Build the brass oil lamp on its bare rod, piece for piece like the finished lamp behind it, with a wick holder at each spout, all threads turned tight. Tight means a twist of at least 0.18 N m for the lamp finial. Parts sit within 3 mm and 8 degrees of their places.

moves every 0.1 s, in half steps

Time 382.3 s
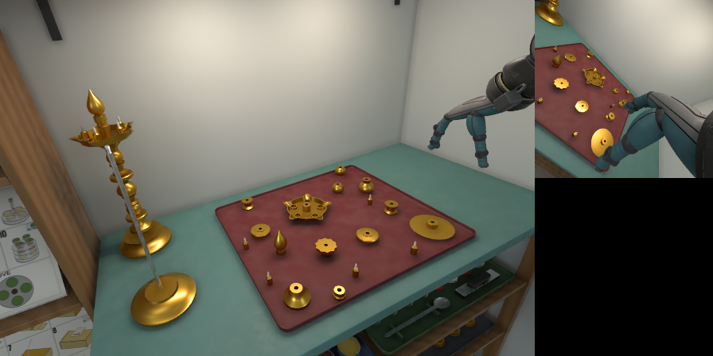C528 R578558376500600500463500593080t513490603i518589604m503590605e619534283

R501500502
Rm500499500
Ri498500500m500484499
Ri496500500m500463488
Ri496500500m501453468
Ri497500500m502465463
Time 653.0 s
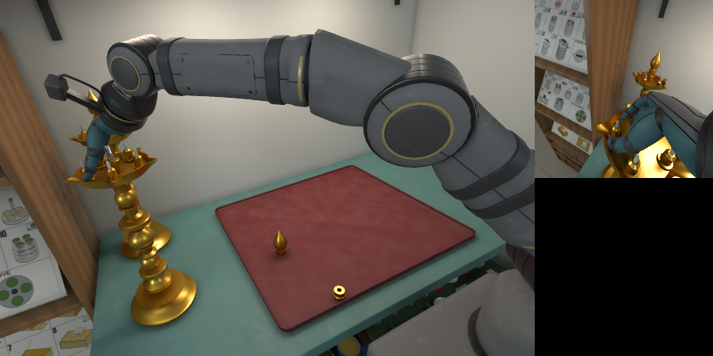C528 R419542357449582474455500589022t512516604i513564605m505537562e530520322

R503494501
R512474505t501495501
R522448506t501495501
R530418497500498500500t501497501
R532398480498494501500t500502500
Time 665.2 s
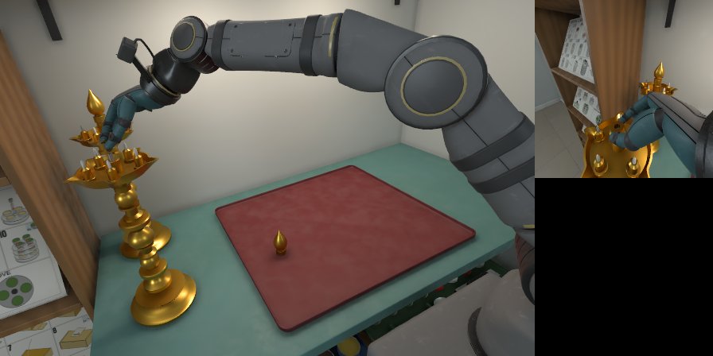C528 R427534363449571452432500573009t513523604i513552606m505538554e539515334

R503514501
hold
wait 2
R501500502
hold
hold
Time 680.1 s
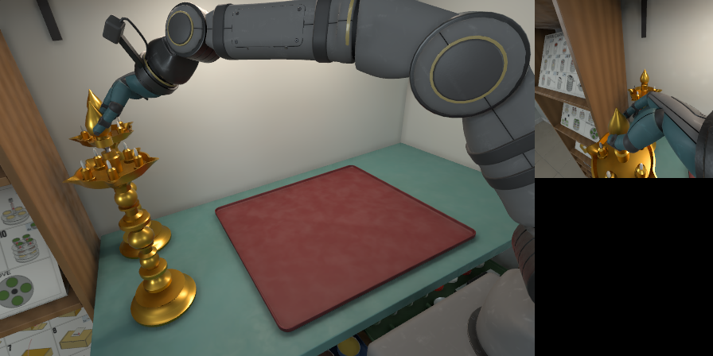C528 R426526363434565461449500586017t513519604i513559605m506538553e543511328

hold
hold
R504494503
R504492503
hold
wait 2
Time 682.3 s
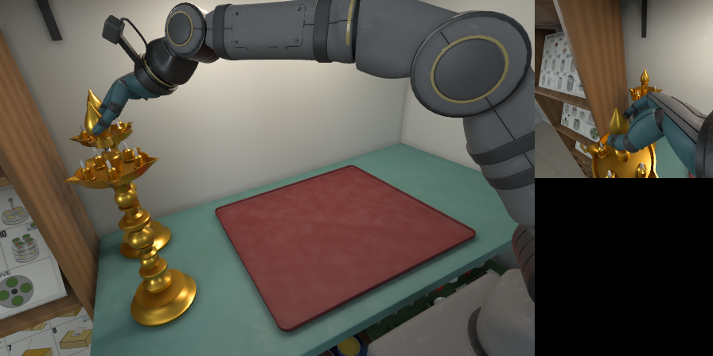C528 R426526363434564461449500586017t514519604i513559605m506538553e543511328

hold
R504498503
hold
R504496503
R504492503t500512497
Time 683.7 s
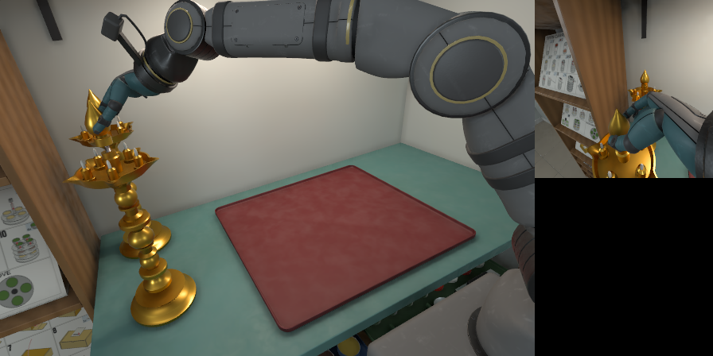C528 R426526363434565461449500586017t512518604i513559605m506538553e543511328

R503504501
R503506501
R503508501
R504510503
R503498501
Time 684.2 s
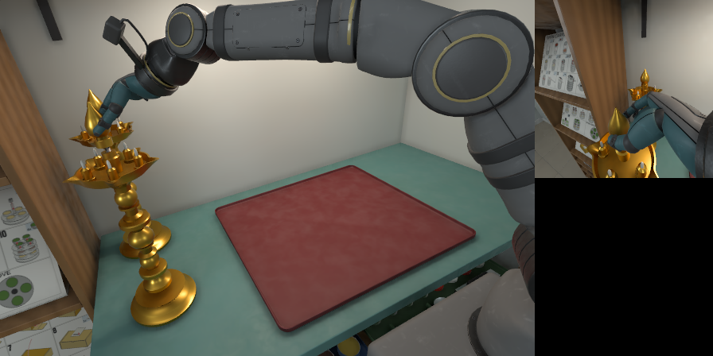C528 R426527363434564461449500586017t513519604i513559605m506538553e543510328

R501496502
R501496502
hold
hold
hold
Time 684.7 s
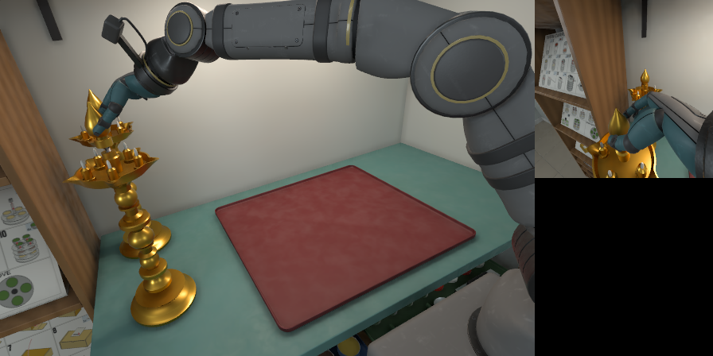C528 R426526363434565461449500586017t513518604i513559605m506538553e543511328

R504494503
R504490503
hold
hold
hold
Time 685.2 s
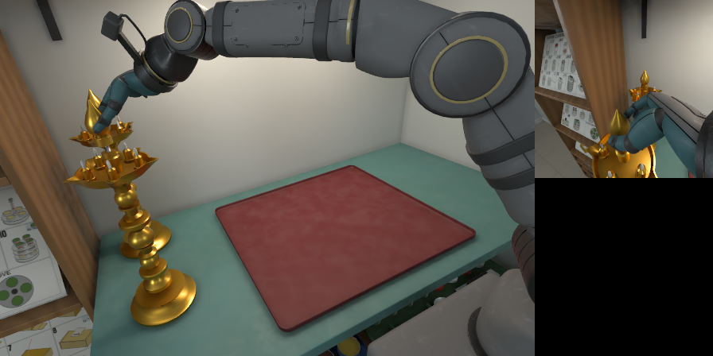C528 R426525363434565461449500586017t512518604i513559605m506538553e543511328

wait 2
R500498504
R498500505
R499502507
R500504504
R504504503
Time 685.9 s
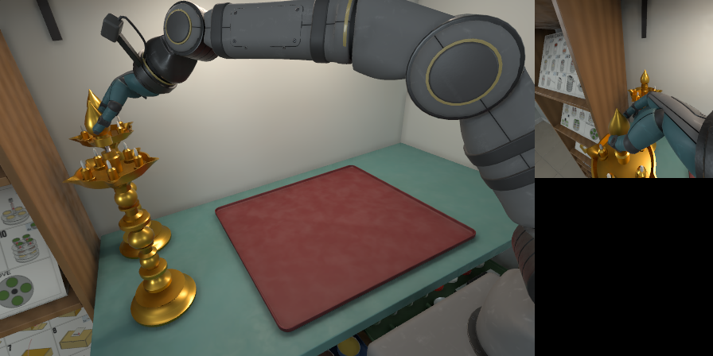C528 R426526364434565461449500586017t512518604i513559605m506538553e542511328

R504506503
R504508503
R504512503
R503496501
hold
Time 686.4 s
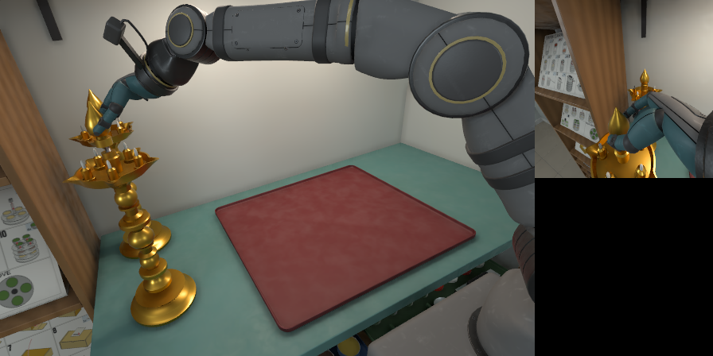C528 R426526364434564461449500586017t513519604i513559605m506538553e543511328

hold
hold
hold
hold
R504494503
R504492503
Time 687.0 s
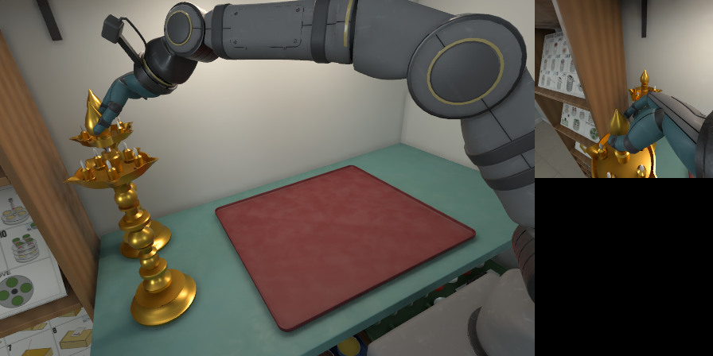C528 R426526363434565461449500586017t512519604i513559605m506538553e542511328

hold
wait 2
R501496502
hold
Rt502512498i501487497
hold
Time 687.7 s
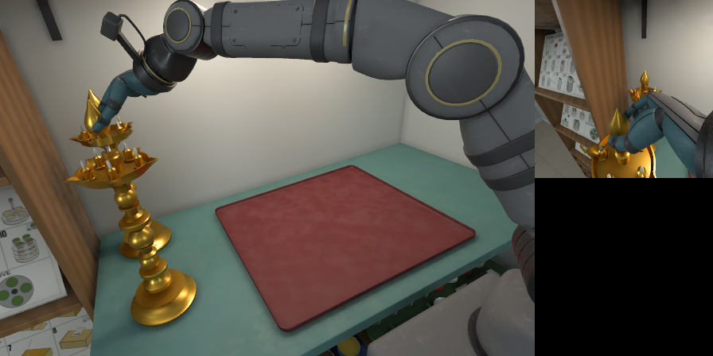C528 R426525364434565461449500586017t512518604i513559605m506538553e542511328

hold
R501498502
R499500503
R499502503
R499504503
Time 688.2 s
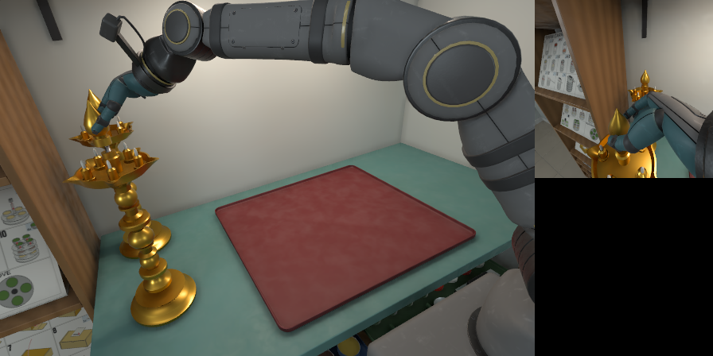C528 R425526364434565461449500586017t513518604i512559605m506538553e542512328

R501504502
R504506503
R504508503
R504512503
R503498501
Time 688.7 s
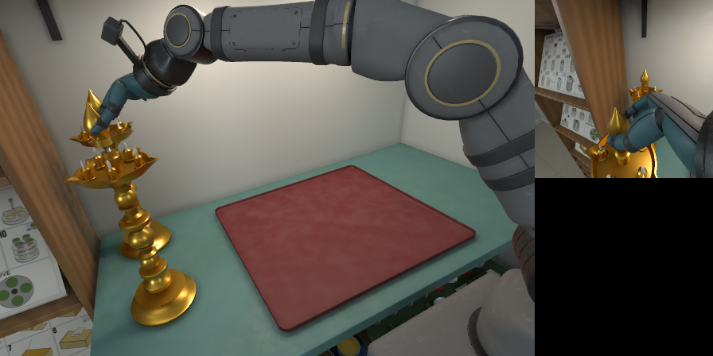C528 R425527364434564461449499586017t515518605i512559605m506538553e542511328

hold
Rt498512497i502487497
hold
hold
hold
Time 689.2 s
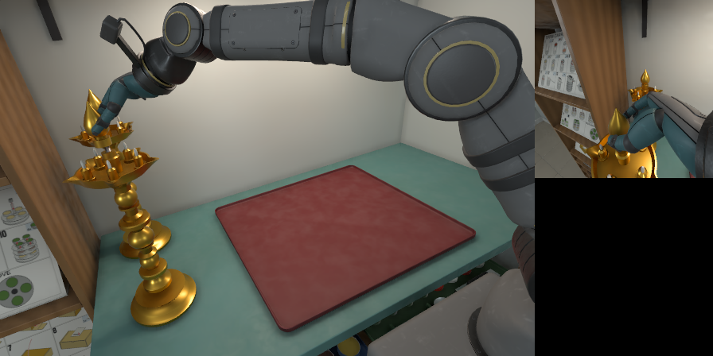C528 R425526364434565461449500586017t513518604i512559605m506538553e542512328

R502494504
R502490504
hold
hold
hold
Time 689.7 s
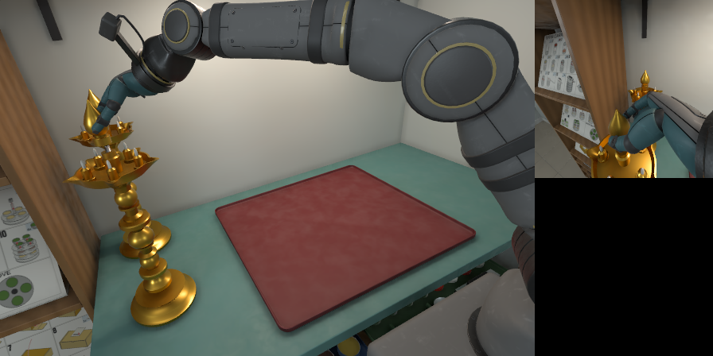C528 R425525364434565461449500586017t511518604i512559605m506538553e541512328

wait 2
R505498502
R509498500
R512500500
R510502501t503512498
R505504502
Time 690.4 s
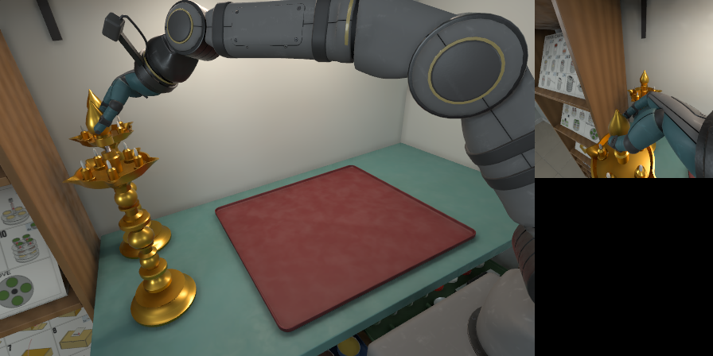C528 R426526364434564461449500586018t512518604i512559605m506538553e543511328

R504506503
R503508501
R504510503
R503512501
R501496502
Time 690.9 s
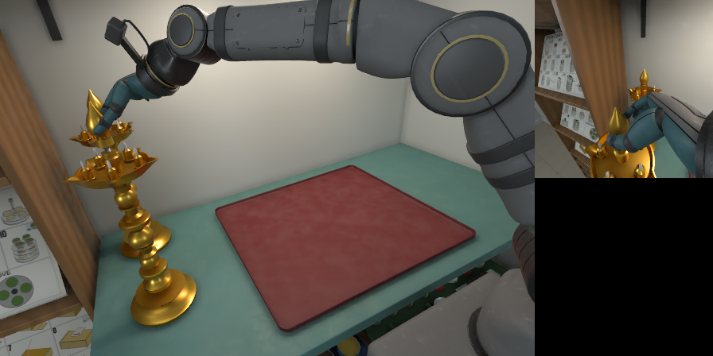C528 R426527364434564461449499586017t515518605i513559605m506538553e543511328

Rt498512497
hold
hold
R504498503
hold
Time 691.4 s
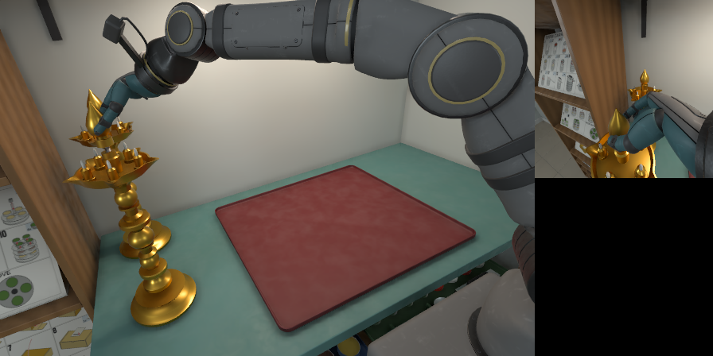C528 R426526364434565461449500586018t512518604i513559605m506538553e543511328

R504496503
R504494503
R503492501
hold
hold
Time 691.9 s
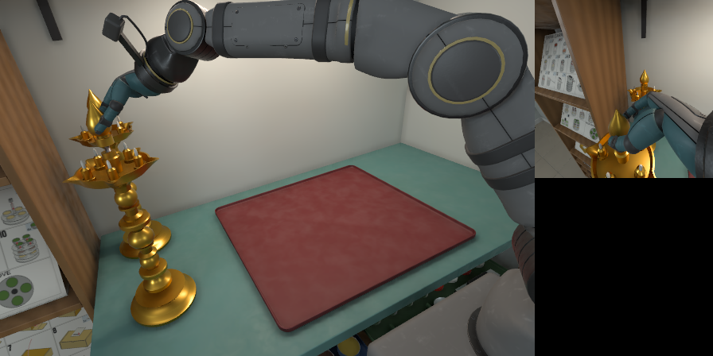C528 R426526364434565461449500586018t511518604i513559605m506538553e543511328

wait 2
R501496502t503513498
R499496503
R496498502
R496502502
R498504501
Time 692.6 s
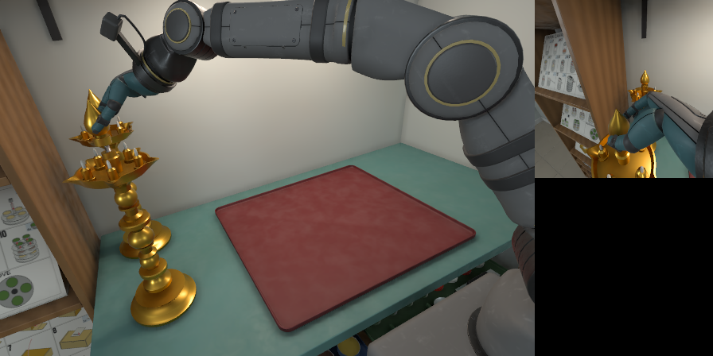C528 R426526364434565461449500586018t513518605i513559605m506538553e542512328

R501504502
R503506501
R504508503
R504510503
R503496501t500512497
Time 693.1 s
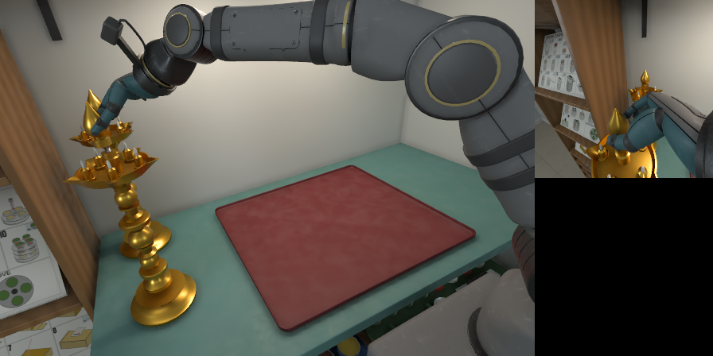C528 R425527364434564461449500586017t514518605i513559605m506538553e542511328

R503496501
hold
hold
hold
hold
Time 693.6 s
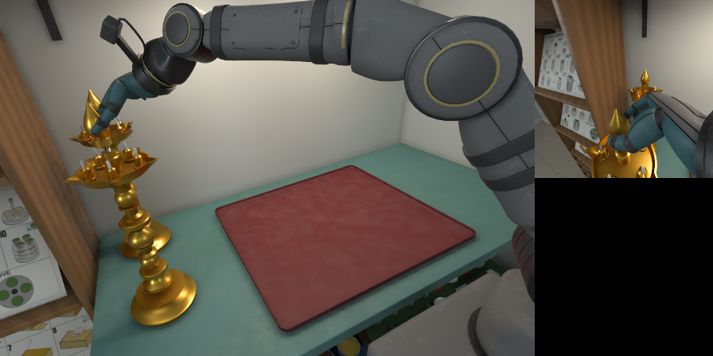C528 R425526364434565461449500586017t513518604i513559605m506538553e542512328

R504494503
R504490503
hold
hold
hold
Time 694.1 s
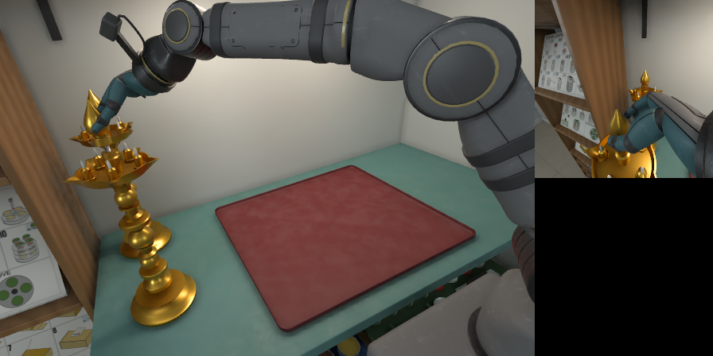C528 R425525364434565461449500586018t512518604i513559605m506538553e542512328

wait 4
R504498500
R506500499
R506502499
R506504499
R504506500
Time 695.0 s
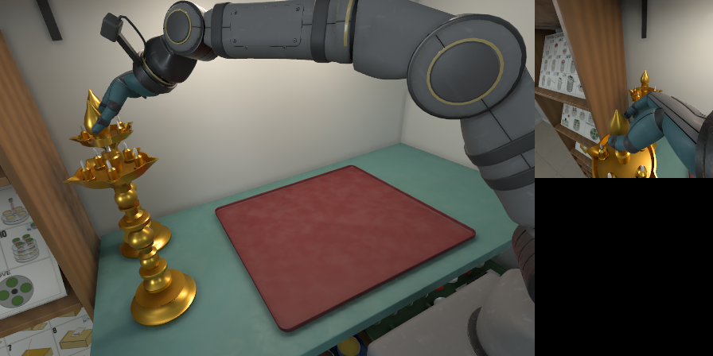C528 R426526363434564461449500586018t512518604i513559605m506538553e542511328

R503506501
R504508503
R504512503
R503496501
R501496502t499512498
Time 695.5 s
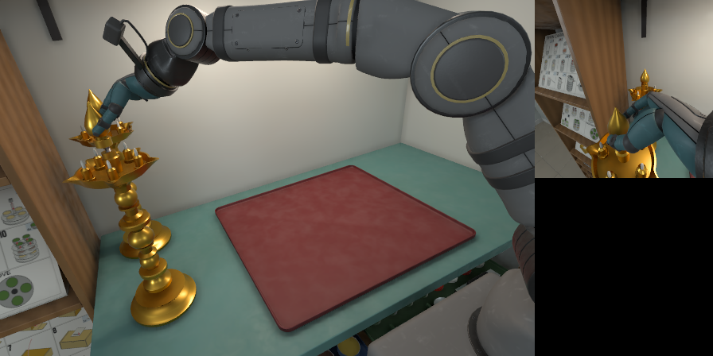C528 R426527363434564461449500586017t514518604i513559605m506538553e543511328

hold
hold
hold
R504498503
hold
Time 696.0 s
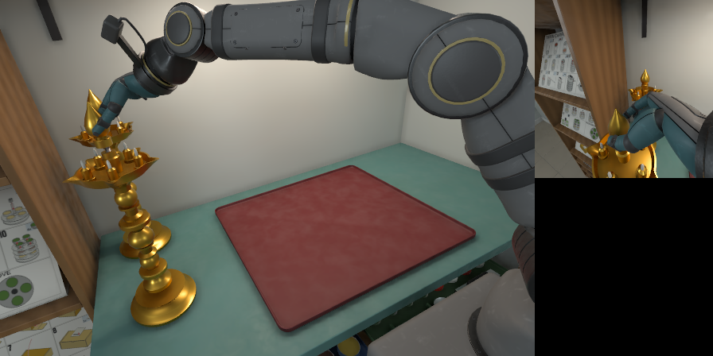C528 R426526363434565461449500586018t513518605i513559605m506538553e542511328

R504494503
R504492503
hold
R503492501
hold
